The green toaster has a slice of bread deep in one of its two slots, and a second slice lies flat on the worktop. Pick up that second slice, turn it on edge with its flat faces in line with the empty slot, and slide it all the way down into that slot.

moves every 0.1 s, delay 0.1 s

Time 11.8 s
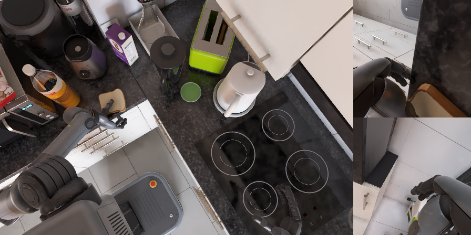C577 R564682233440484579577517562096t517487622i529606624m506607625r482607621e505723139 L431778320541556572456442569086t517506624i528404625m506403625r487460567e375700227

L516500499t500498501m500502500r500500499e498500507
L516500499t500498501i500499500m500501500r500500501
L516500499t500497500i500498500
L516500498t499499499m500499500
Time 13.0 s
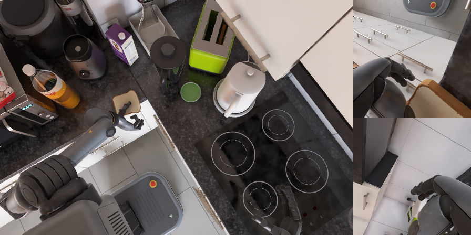C577 R564682233440484579577517562096t517487622i529606624m506607625r482607621e505723139 L451778319540555573457440568081t517501623i528404625m506404624r487460567e379706230

L499496502510500506500t500498500i500504500m500504500r500500501e497496496
L498498501509500505500t500498500i500501500m500501500r500500501e500498494
L498500500508500504500r500500499
L499500500507500504500t500497500i500503500m500504500r500500499e503500493
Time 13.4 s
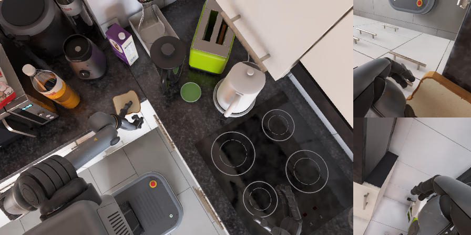C577 R564682233440484578577517562096t517487622i529606624m506607625r482607621e505723139 L451776320536548580463428559074t517498624i528407625m506407624r487460567e378704229

L499499501507500504500t500496500m500505500r500500501e502500495
L499499501508500505500i499506500m500507500r500500501e503501493
L498500501508500505500t500496500m500505500
L498500501507500504500t500496500i500504500m500505500e505501492
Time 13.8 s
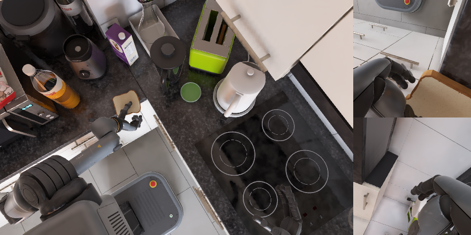C577 R564682233440484578577517562096t517487622i529606624m506607625r482607621e505723139 L450776320533541585468420551067t517494624i527410625m506412625r487460567e380705226

L499500500506500503500t500496500i500504500m500505500e503500495
L500500500505500503500t500496500i500504500m500504500e502500497
Lt500496500i500504500m500503500
Lt500499500i500501500m500501500
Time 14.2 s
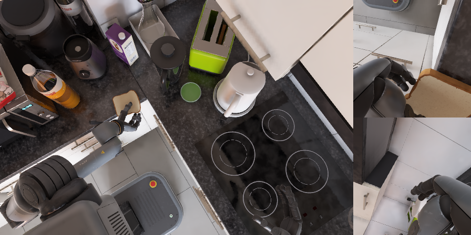C577 R564682233440484578577517562096t517487622i529606624m506607625r482607621e505723139 L450776320531535589473414543057t517490624i527415625m506417625r487460567e381705224

Lt500499500m500501500r500500499
Li500501500r500501500
L499500500501500500500t500499500m500501500r500500499
L498500499503501501500t500501500i500500499r500500501
L496501499505504503500t500498500i500501500m500501500r500499499e494495501
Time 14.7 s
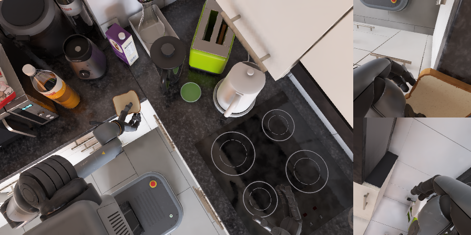C577 R564682233440484579577517562096t517487622i529606624m506607625r482607621e505723139 L449776321531534589474413542053t517488624i527418625m506419625r487460566e381705224

L494501498508507504500i500502500m500502500r500500501e489492503
L492502497510508505500t500495500i499505500m500505500e490491500
L492502496511509505500m500505500e493492497
L492502497512509505500t500496500i500505500m500505500e496493495
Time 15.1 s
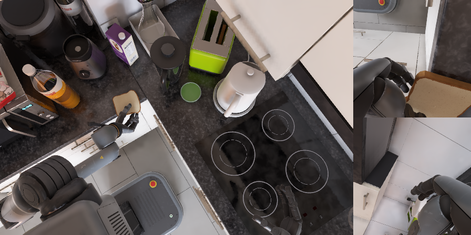C577 R564682233440484578577517562096t517487622i529606624m506607625r482607621e505723139 L447776320537526589482408534049t517486624i527420625m506421625r487460567e378702224

L494501497511508505500t500496500i500505500m500505500
L495501497508506504500t500496500m500505500
L497500499505504502500t500496500i500505500m500505500
L498499500503502501500t500496500i500504500m500505500
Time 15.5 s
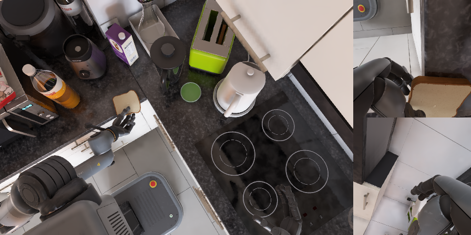C577 R564682233440484578577517562096t517487622i529606624m506607625r482607621e505723139 L445776318546515588492403521038t517481624i526426624m506428625r487460567e378700220

L499498501t500495500i500504500m500504500
L499498501501500500500t500495500i500504500m500505500
L500498501t500495500i500504500m500504500
L500499501501499501500t500495500i500504500m500505500
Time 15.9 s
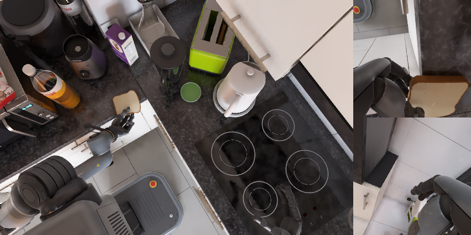C577 R564682233440484579577517562096t517487622i529606624m506607625r482607621e505723139 L444775319547513587494402518028t517476624i526430624m506433625r487460567e379700219

L500498501t500495500i500504500
L500498500501500500500t500495500i500504500m500505500
L500499500t500495500i500504500
Lt500495500i500505500
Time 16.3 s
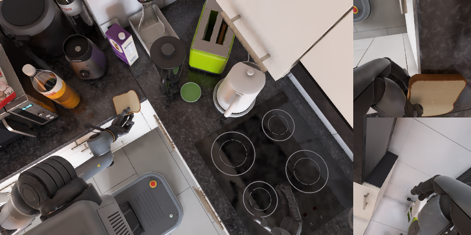C577 R564682233440484579577517562096t517487622i529606624m506607625r482607621e505723139 L444774319547512588494402517018t517471624i525435625m506438625r487460567e379700218

Lt500498499i500501500
Lt500498499i500501500m500502499r500500498
Lt500498500
L500497501498499499500t500498500m500502500
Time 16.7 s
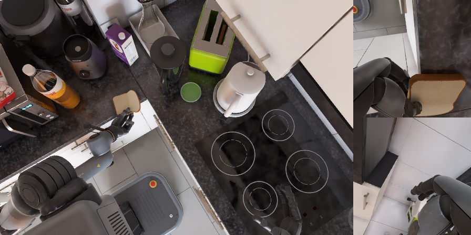C577 R564682233440484579577517562096t517487622i529606624m506607625r482607621e505723139 L444775319547512588494402517010t517467623i525438625m506441624r487460566e379700218

L501492503495498498500r500500499
L501486505491497496500i500501500
L502481507486495494500m500502500
L503479508484494494500r500500499e473481538
